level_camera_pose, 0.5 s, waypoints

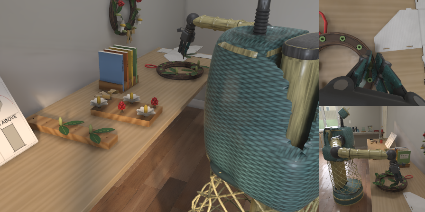R 170 576 2110, -23 94 24, 72 0 69, 14. Base. Camera 684, 1 43 90, 100 -2 0
R542644778477594524572500569014 B500500500

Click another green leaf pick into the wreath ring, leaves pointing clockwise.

R542653777477594524572500569000
